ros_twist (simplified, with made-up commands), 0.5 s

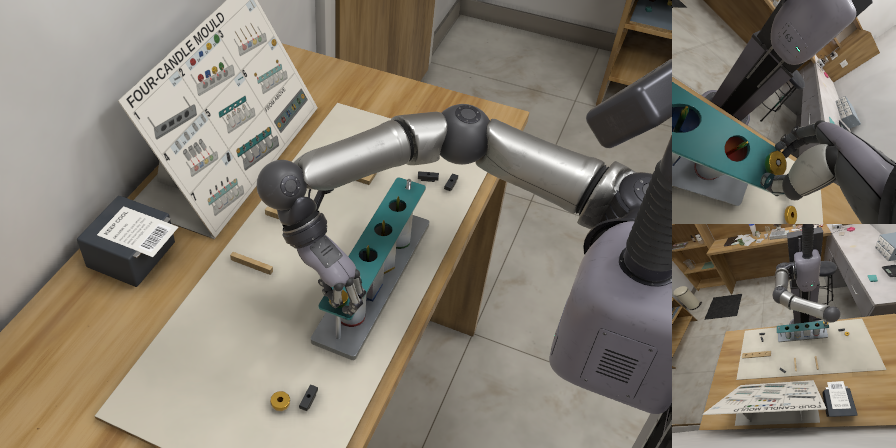R 440 61 125, -1 0 -100, -95 31 1, 32, tips 13 17 104, 20 62 105, 5 62 105, -8 34 55. Base. Camera 123 739 1063, 30 -63 -72, -90 -43 0

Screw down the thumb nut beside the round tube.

twist: {linear: {x: 0.001, y: -0.001, z: -0.002}, angular: {x: 0.00, y: -0.01, z: -1.70}}
gripper: {position: 0.015}
thumb: {thumb_x: 0.001, thumb_y: 0.028, thumb_z: -0.006}
index: {index_x: -0.002, index_y: -0.013, index_z: -0.002}
middle: {middle_x: 0.000, middle_y: -0.015, middle_z: -0.004}
ring: {ring_x: 0.000, ring_y: 0.000, ring_z: 0.000}
cmd_vel: {linear: {x: 0.000, y: 0.000}, angular: {z: 0.000}}
